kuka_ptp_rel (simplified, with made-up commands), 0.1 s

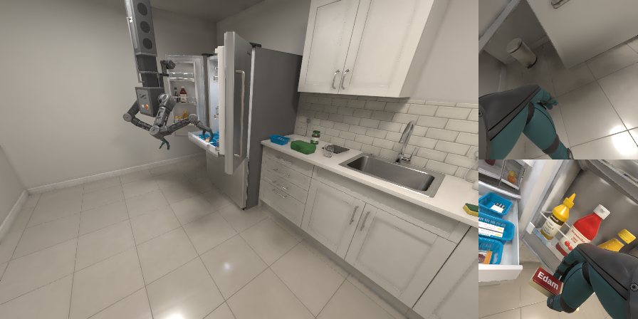R joints -39 10 72 129 40 -73 5, 157 -661 1006, 5 -9 -99, 64 -76 10, 28, tips 14 21 125, 21 63 125, 4 64 126, -13 64 122. L joints -40 39 -28 117 -7 -53 51, 143 217 688, -35 0 -94, -94 0 35, 96, tips 15 12 123, 21 -106 124, 4 -106 125, -13 -107 122. Torso joints 514. Base. Camera -819 -1874 1472, 70 60 -40, 66 -75 3

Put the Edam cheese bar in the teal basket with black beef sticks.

R: PTP_REL {A1 0.11, A2 0.23, A3 -0.04, A4 -0.11, A5 -0.06, A6 -0.04, A7 0.10}
R: GRIP(13.1)
L: PTP_REL {A1 0.25, A2 -0.15, A3 -0.09, A4 -0.06, A5 0.05, A6 -0.10, A7 -0.10}
SET_base({forward 2.3, left 9.6, turn_left 2.44})
